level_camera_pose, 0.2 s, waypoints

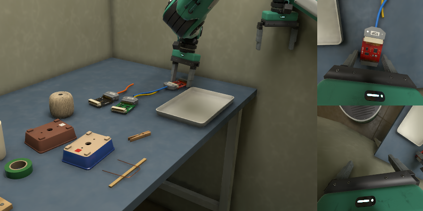R 419 303 1212, 0 100 0, -100 0 -9, 110. L 97 477 1309, -16 97 -17, -71 0 70, 74. Camera 493, 1 41 91, 100 -2 0
R605576553500600500400500491110 L524619577484597483429500570074

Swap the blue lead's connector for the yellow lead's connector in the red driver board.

L524619577483597483429500570036
